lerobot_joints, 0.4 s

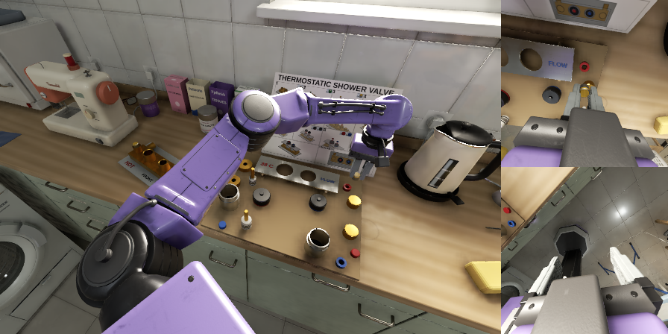R joints 152 65 58 127 -16 -119 97, 354 -236 268, 0 0 -100, 0 -100 0, 94. L joints 105 19 62 55 -36 -96 84, 649 175 112, 1 0 -100, 43 -90 0, 18. Torso joints 766. Base. Head 47 46. Camera 105 58 604, 47 51 -72, 74 -68 0
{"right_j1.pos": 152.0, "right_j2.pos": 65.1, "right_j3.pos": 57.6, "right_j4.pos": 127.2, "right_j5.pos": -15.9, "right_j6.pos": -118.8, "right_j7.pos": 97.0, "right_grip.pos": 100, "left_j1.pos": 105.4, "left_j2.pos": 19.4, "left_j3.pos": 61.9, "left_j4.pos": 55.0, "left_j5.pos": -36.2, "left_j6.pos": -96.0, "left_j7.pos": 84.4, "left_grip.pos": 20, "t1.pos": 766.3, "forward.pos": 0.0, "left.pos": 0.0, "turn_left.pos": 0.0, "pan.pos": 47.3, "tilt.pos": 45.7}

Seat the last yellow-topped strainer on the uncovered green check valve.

{"right_j1.pos": 152.2, "right_j2.pos": 65.1, "right_j3.pos": 57.6, "right_j4.pos": 127.2, "right_j5.pos": -15.9, "right_j6.pos": -118.9, "right_j7.pos": 97.0, "right_grip.pos": 100, "left_j1.pos": 116.9, "left_j2.pos": 46.7, "left_j3.pos": 57.9, "left_j4.pos": 88.3, "left_j5.pos": -42.6, "left_j6.pos": -95.1, "left_j7.pos": 88.8, "left_grip.pos": 10, "t1.pos": 765.8, "forward.pos": 0.0, "left.pos": 0.0, "turn_left.pos": 0.0, "pan.pos": 47.3, "tilt.pos": 45.7}
